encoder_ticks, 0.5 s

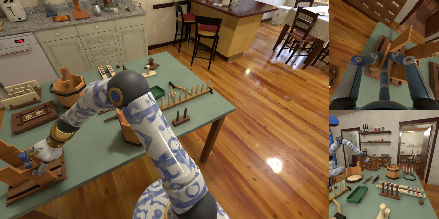R joints -8 41 31 99 54 30 -18, 468 438 141, -3 77 -64, 100 2 -1, 12, tips 0 -16 147, 12 8 147, -10 6 147. Torso joints 505. Base. Camera 11 113 730, 61 -33 -72, -47 -88 0
1955,2515,2396,3178,2668,2393,1844,12,0,-16,147,12,8,147,-10,6,147,505,0,0,2048

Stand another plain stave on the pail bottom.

1948,2488,2386,3172,2655,2415,1878,30,0,16,126,-23,-13,115,23,-15,117,505,0,0,2048
